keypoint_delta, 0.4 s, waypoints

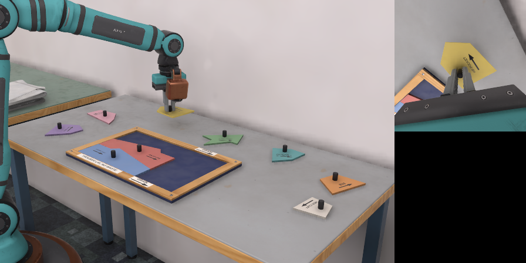R -98 513 1583, 0 100 0, 94 0 35, 13. Camera 586, 0 36 93, 100 0 0

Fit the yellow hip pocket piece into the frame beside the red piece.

R490495487515500497484501500
